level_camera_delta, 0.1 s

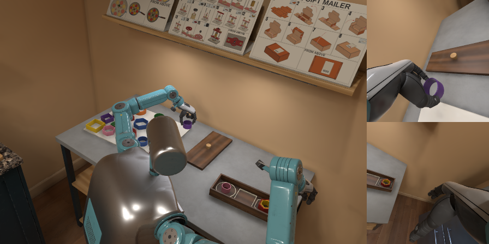R 377 720 637, 0 100 0, 89 0 45, 96, tips 15 -12 123, 21 106 124, 4 106 125. L 84 996 1461, -1 100 0, -98 0 -22, 30, tips 15 -15 124, 15 -75 125, 6 -44 64. Base. Camera 1110, 3 56 83, 100 -6 0

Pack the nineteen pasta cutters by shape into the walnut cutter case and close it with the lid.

R500500500 L523501447499509499485t500488499i501510499m500500500 B500500500
